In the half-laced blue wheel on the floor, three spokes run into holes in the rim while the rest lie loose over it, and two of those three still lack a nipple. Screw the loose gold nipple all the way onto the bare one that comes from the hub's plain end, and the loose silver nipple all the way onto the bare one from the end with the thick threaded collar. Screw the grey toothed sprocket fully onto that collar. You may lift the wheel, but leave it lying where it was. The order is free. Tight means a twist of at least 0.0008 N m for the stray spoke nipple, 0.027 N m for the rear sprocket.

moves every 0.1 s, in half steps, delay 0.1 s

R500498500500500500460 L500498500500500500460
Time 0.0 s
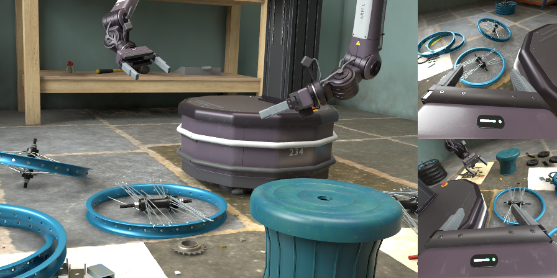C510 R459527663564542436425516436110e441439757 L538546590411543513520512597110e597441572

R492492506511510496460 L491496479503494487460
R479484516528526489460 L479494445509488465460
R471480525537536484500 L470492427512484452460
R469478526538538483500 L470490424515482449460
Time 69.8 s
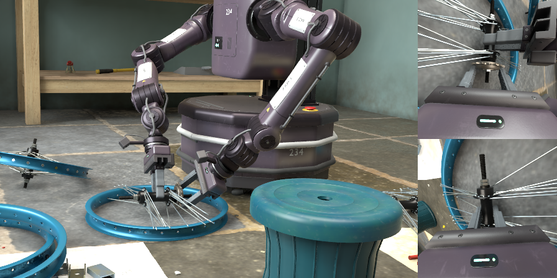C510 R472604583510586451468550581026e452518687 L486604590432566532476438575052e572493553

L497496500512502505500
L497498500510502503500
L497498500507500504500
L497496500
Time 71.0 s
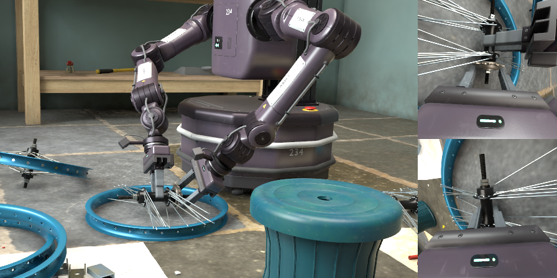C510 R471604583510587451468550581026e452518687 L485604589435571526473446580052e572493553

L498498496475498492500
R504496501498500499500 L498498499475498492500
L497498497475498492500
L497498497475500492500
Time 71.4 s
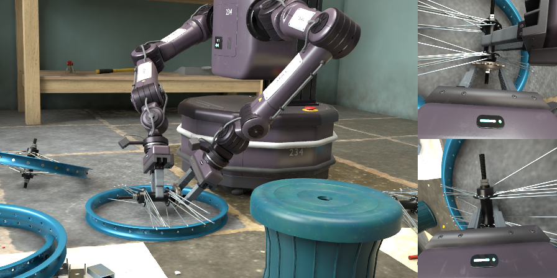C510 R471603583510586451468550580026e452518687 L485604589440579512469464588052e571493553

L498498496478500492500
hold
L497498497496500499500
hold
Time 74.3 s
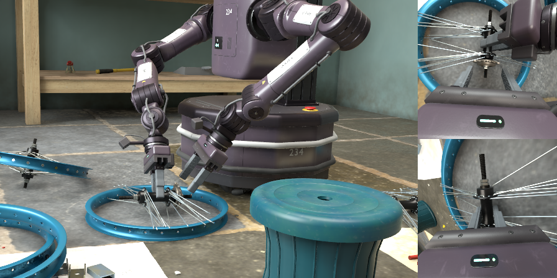C510 R472604583510586451468550580026e452518687 L489594589444583499467479592066e577488554

hold
L500498500
hold
L500498497497500500460
L496498489493498502460
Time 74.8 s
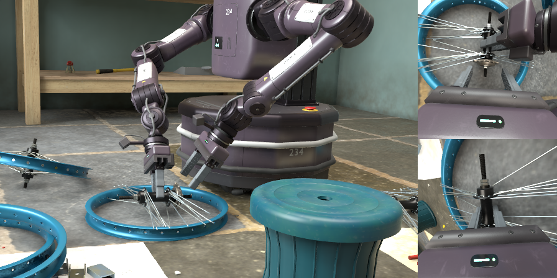C510 R472604583510586451468550580026e452518687 L490592589444583499467479592066e579486555

L496498480487498502460
L495498475483498504500
L495498475483498504460
L494498476483498504463
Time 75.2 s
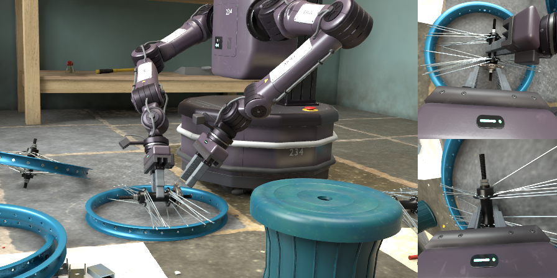C510 R472604583510586451468550580026e452518687 L489592584442581490466487593029e578487554

L494498476485498503500
L497498485490500502500
hold
hold
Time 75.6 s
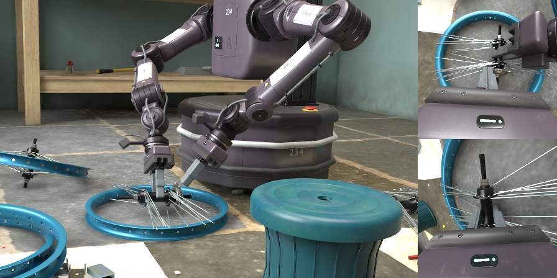C510 R472604583510586451468550580026e452518687 L488592580441579483466495594000e577488554

hold
hold
L505516488
L505532478
L502530489
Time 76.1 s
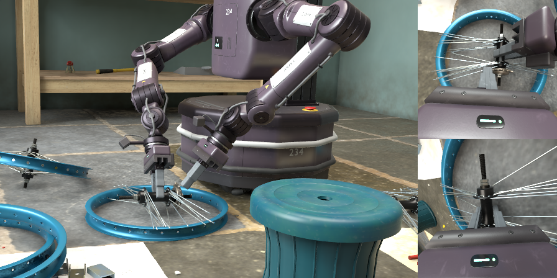C510 R472604583510586451468550580026e452518687 L489595578441579483466495594000e577488554

L498516509
L493492526
L487472539
L478474563e467518493
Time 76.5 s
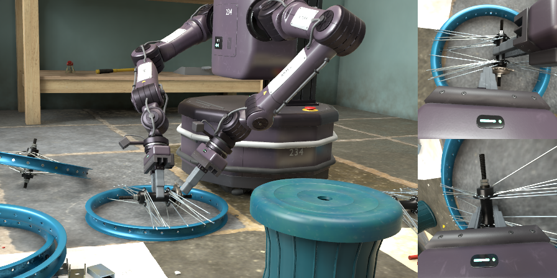C510 R472604583510586451468550580026e452518687 L488596581441579483466495594000e574491553

L471490580
L471512570
L481526552
L490506531
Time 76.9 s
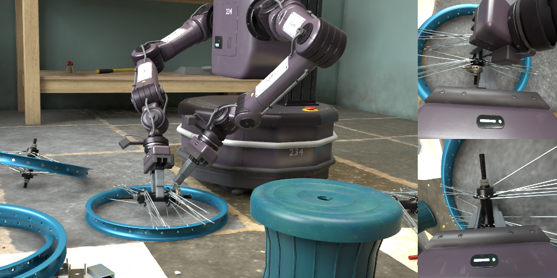C510 R472604583510586451468550580026e452518687 L482596596441579483466495594000e564498552

L499476510
L512460471
L525462437
L531484418
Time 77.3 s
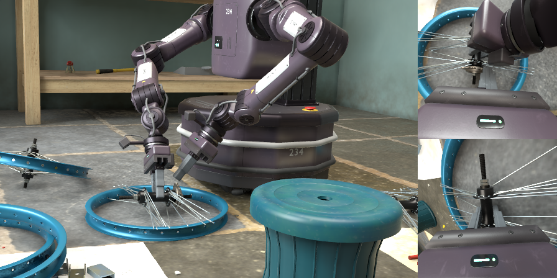C510 R472604583510586451468550580026e452518687 L483591594441579483466495594000e565498552

L530510415
L523528433
L513536461
L503530490
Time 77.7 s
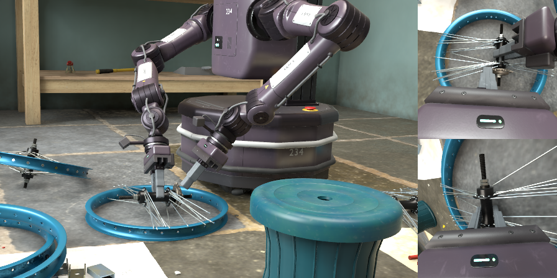C510 R472604583510586451468550580026e452518687 L488595578441579483466495594000e576488554

L497516510
L492490525
L487470539
L476474561
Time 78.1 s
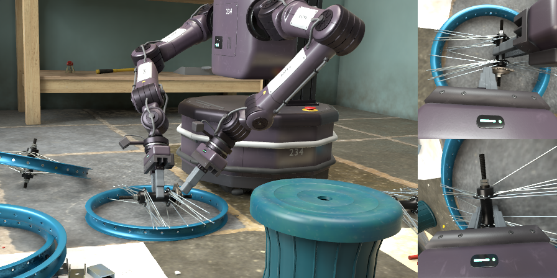C510 R472604583510586451468550580026e452518687 L487596581441579483466495594000e574491553

L472492579e443540490
L474512570
L480524551
L490506531
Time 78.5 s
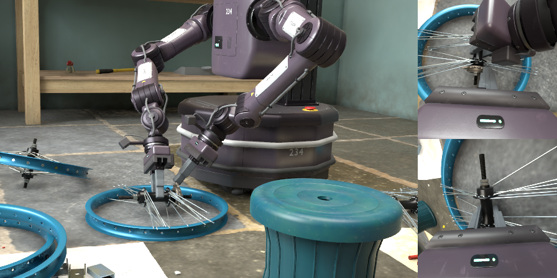C510 R472604583510586451468550580026e452518687 L482596596441579483466495594000e564498552

L498476509
L511460472
L524462439
L532486420
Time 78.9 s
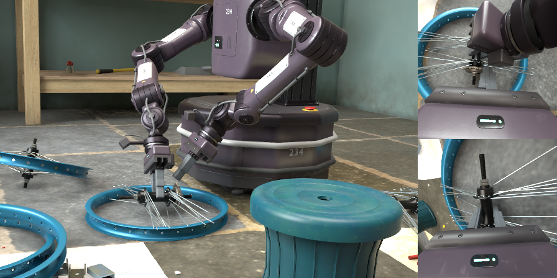C510 R472604583510586451468550580026e452518687 L483591594441579483466495594000e564497552

L532510414
L523528433
L513534461
L502528489
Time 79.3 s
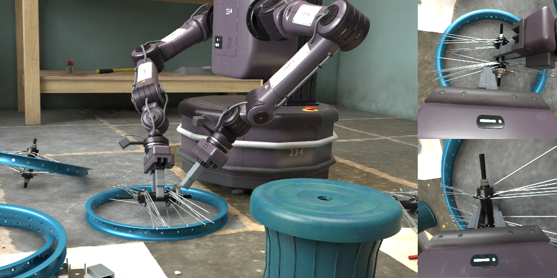C510 R472604583510586451468550580026e452518687 L488595578441579483466495594000e576488554

L498516509
L493492526
L486472541
L476474561
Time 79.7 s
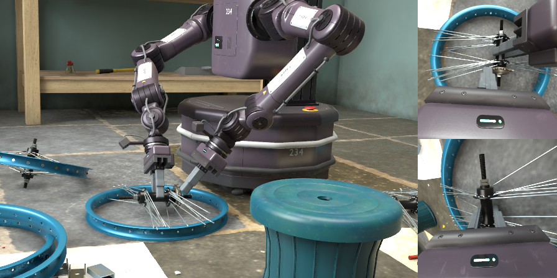C510 R472604583510586451468550580026e452518687 L487596581441579483466495594000e574491553

L472490579
L473512572
L479526553e438550499
L488506529e464520498
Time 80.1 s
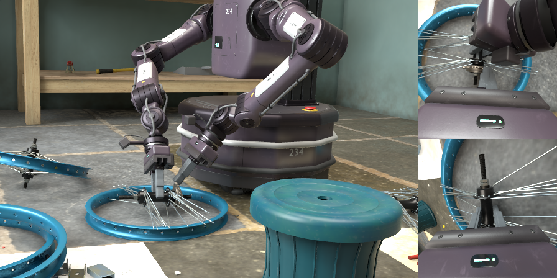C510 R472604583510586451468550580026e452518687 L482596596441579483466495594000e565499552

L498476509
L515462473
L525462437
L532484417
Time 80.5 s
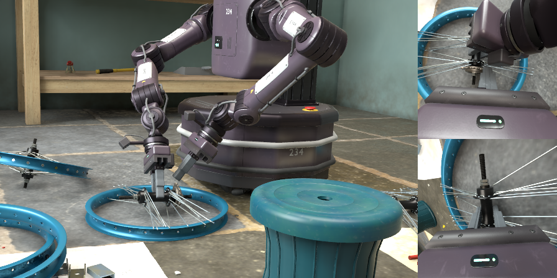C510 R472604583510586451468550580025e452518687 L483592594441579483466495594000e564498552

L530510415
L523528436
L513534461
L503528487
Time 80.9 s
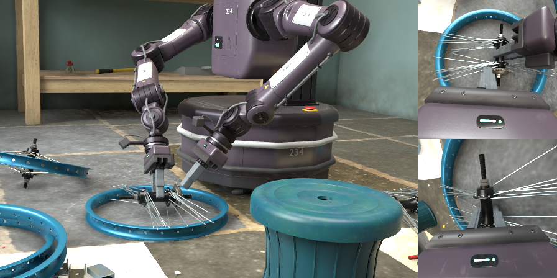C510 R472604583510586451468550580025e452518687 L488595578441579483466495594000e576488554

L498516509
L491492526
L486472541
L478474563
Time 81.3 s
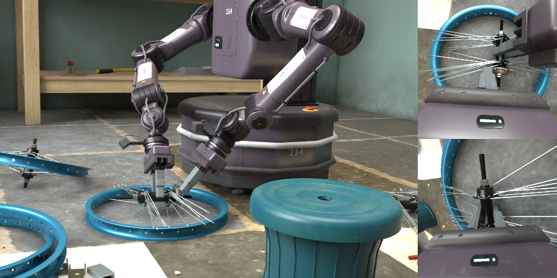C510 R472604583510586451468550580025e452518687 L487596581441579483466495594000e573491553

L472490579
L473512569e434550494
L479524553
L490506531
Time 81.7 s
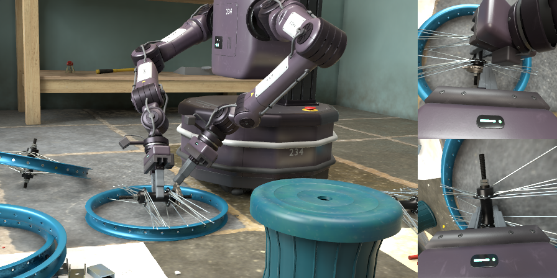C510 R472604583510586451468550580025e452518687 L482596596441579483466495594000e564498552

L499478510
L511460472
L524462439
L532484417
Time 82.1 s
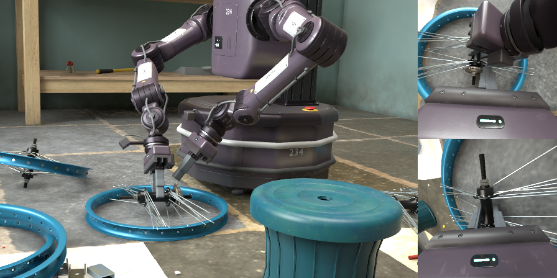C510 R472604583510586451468550580025e452518687 L482591594441579483466495594000e564498552

L532506417
L521510447
L507504482
hold
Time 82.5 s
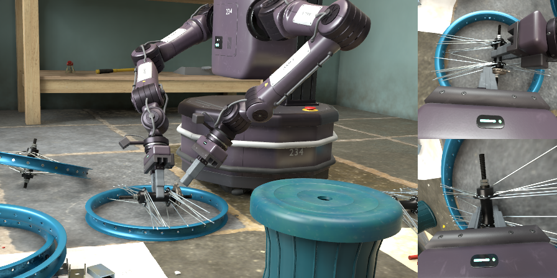C510 R472604583510586451468550580025e452518687 L488592580441579483466495594000e577488554

hold
hold
L502516489
L505532478
L503530490
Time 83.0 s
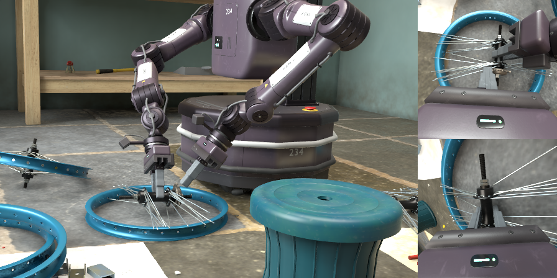C510 R472604583510586451468550580025e452518687 L488594579441579483466495594000e576488554

L498516509
L492492525
L487472539
L478474563
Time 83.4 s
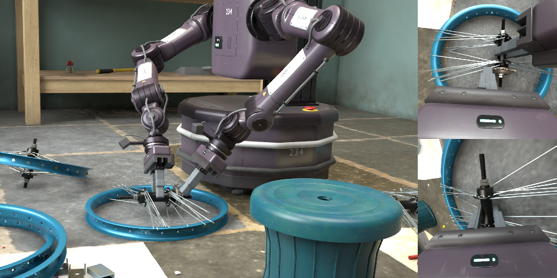C510 R472604583510586451468550581025e452518687 L487597580441579483466495594000e573491553

L470490577
L474512570e434550494
L480526551
L489506528
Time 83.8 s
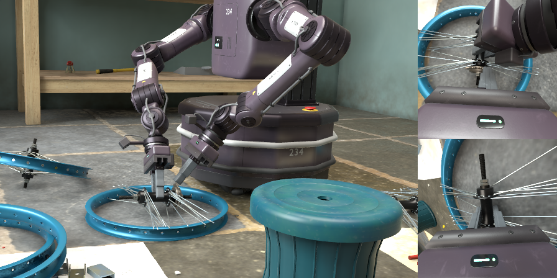C510 R472604583510586451468550580025e452518687 L482595595441579483466495594000e564498552

L499476510
L512460474
L524464439
L532486420
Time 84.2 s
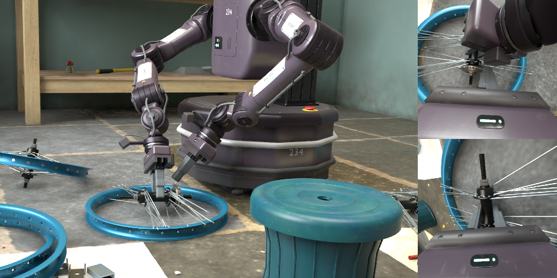C510 R472604583510586451468550580025e452518687 L482593596441579483466495594000e564498552

L530508415
L522526434
L513534464
L503530490
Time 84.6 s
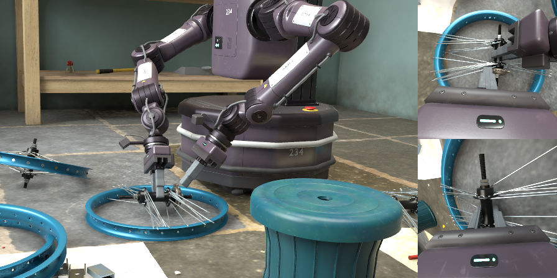C510 R472604583510586451468550580025e452518687 L488594579441579483466495594000e576489554

L496516507
L492492525
L487472539
L478474563
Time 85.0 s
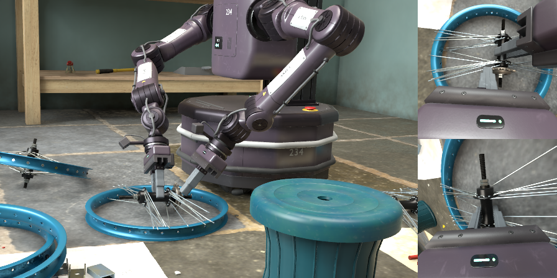C510 R472604583510586451468550580025e452518687 L487597580441579483466495594000e573491553

L470490577
L474512570e431550494
L481524552
L488506529
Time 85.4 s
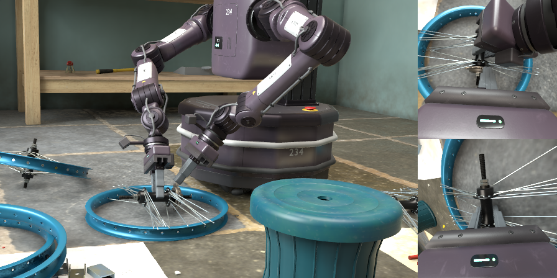C510 R472604583510586451468550580025e452518687 L482595595441579483466495594000e564498552

L499478510
L512460474
L524462439
L531486418
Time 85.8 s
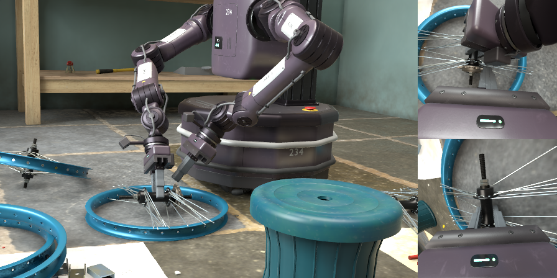C510 R472604583510586451468550580025e452518687 L482593596441579483466495594000e564498552

L532510417
L523526436
L513534461
L502530489
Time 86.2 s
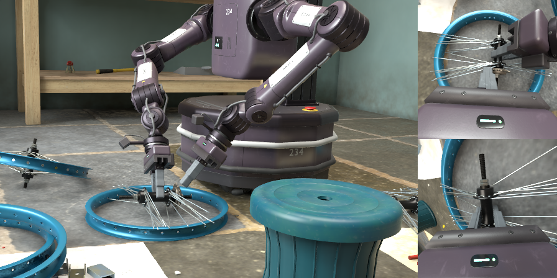C510 R472604583510586451468550580025e452518687 L488594580441579483466495594000e576489554

L495516509
L492492525
L489472538
L478474563
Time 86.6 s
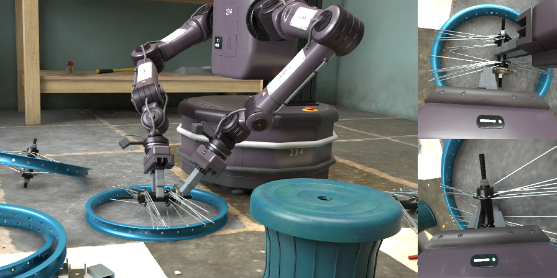C510 R472604583510586451468550580025e452518687 L487597580441579483466495594000e573491553

L472490579
L474512570e431550494
L480524551
L488506529
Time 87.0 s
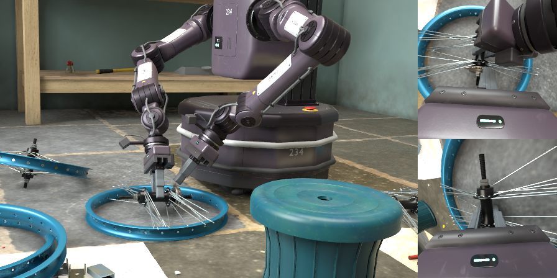C510 R472604583510586451468550580025e452518687 L482595595441579483466495594000e564498552

L499478510
L512460474
L525462440
L531484418
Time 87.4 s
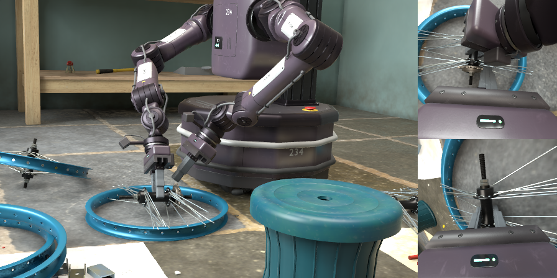C510 R472604583510586451468550580025e452518687 L482593596441579483466495594000e564498552

L530510415
L522528434
L513534461
L502528489
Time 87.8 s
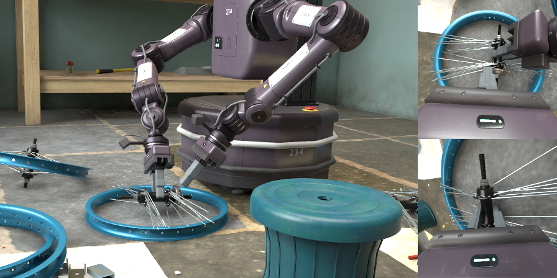C510 R472604583510586451468550580025e452518687 L488594580441579483466495594000e576489554

L497516510
L492492525
L489472538
L478474563
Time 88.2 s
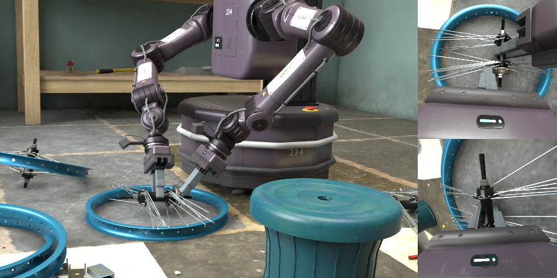C510 R472604583510586451468550580025e452518687 L487597580441579483466495594000e573491553

L472490579
L474512570
L480524551e438546499
L490506531
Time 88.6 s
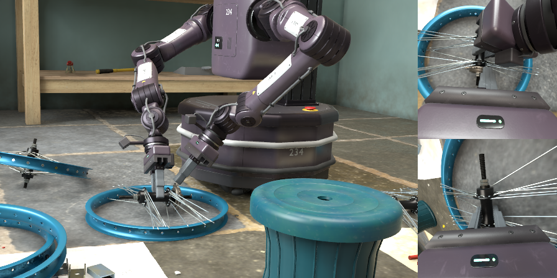C510 R472604583510586451468550580025e452518687 L482595595441579483466495594000e564499552

L496476507
L512462474
L525462440
L532484420
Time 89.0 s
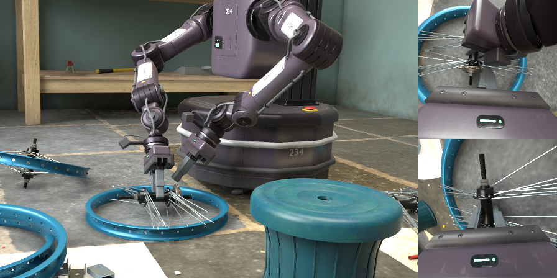C510 R472604583510586451468550580025e452518687 L482593596441579483466495594000e564498552

L529506417
L519510448
hold
L501498498
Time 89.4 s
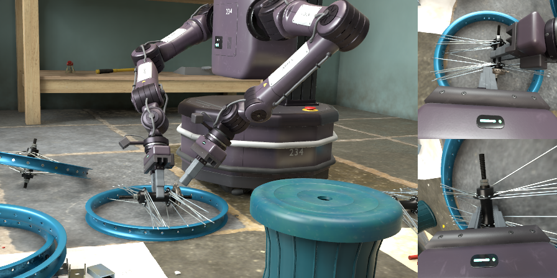C510 R472604583510586451468550580025e452518687 L487592581441579483466495594000e576488554

hold
hold
hold
L503516490
L505532478
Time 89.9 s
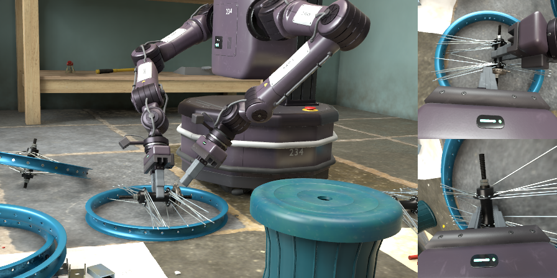C510 R472604583510586451468550580025e452518687 L487592580441579483466495594000e576488554

L502530489
L498516509
L492492525
L487472539
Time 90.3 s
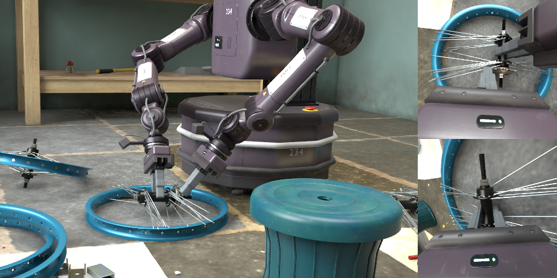C510 R472604583510586451468550580025e452518687 L488598579441579483466495594000e573491553

L476474561
L470490577
L474512570e434548494
L481524550
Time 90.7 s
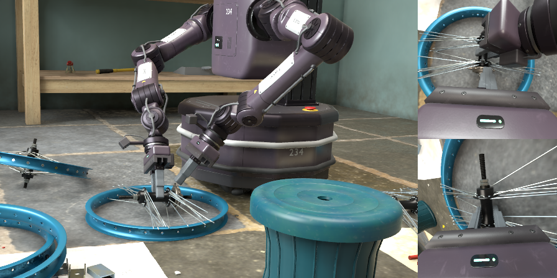C510 R472604583510586451468550580025e452518687 L482594593441579483466495594000e568496552

L489504528
L499478510
L512462474
L524464439
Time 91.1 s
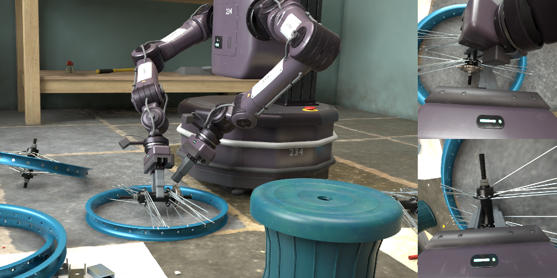C510 R472604583510586451468550580025e452517687 L481594598441579483466495594000e561500552

L529484420
L529508417
L523528436
L514534462
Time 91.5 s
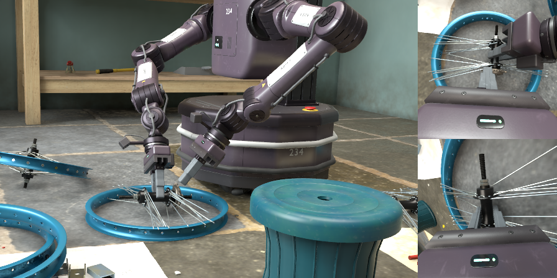C510 R472604583510586451468550580025e452518687 L487593581441579483466495594000e575489553

L502528489
L497516510
L492492525
L487472539
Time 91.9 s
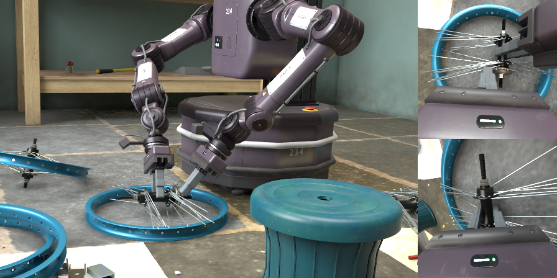C510 R472604583510586451468550580025e452517687 L488598579441579483466495594000e573491553

L476474561
L470490577
L474512570e434548494
L481524550
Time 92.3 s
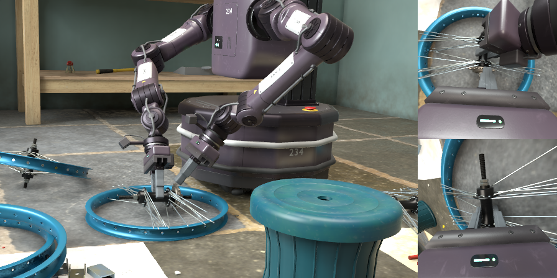C510 R472604583510586451468550580025e452518687 L482594593441579483466495594000e567496552

L489504528
L499478510
R500494500 L511462475
L522462440
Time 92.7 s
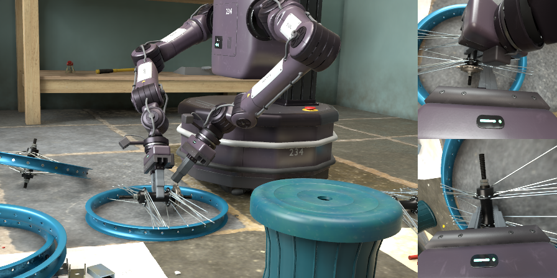C510 R472604583510586451468550580025e452517687 L481594598441579483466495594000e561500552

L532484420
L532510417
L523528436
L513534461
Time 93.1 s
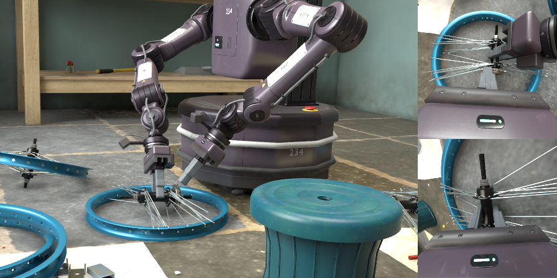C510 R472604583510586451468550580025e452517687 L487593581441579483466495594000e575489553

L502528489
L495516509
L492492525
L487472539
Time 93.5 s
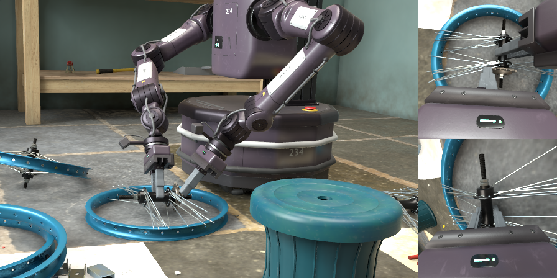C510 R472604583510586451468550580025e452517687 L487598579441579483466495594000e573491553

L478474563
L472490579
L474512570e434548494
L480524551
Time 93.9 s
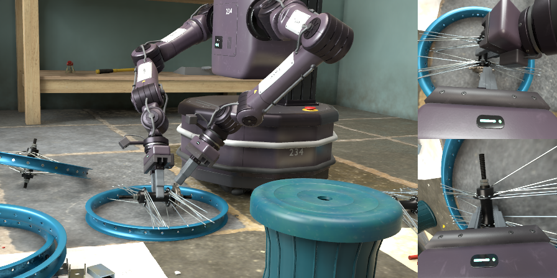C510 R472604583510586451468550580025e452517687 L482594593441579483466495594000e567496552

L488506526
L499478510
L512460474
L522462440
